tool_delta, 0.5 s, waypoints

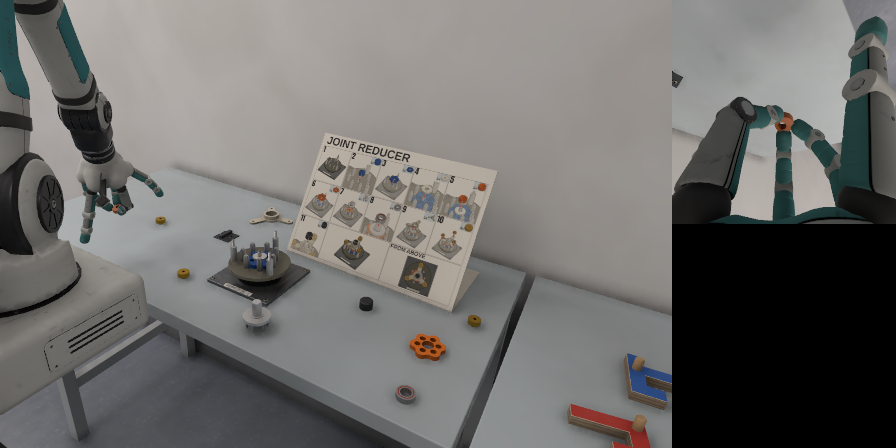R -459 441 948, -7 92 38, -81 -28 52, 15, tips 0 -14 145, 98 -32 142, 9 13 145, -10 13 145, -89 -29 145. Base. Camera 565, 2 43 90, 100 -5 0

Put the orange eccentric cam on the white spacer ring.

R446372476511490573485t500519488i502499499m488484488r511486490l500500500 B500500500
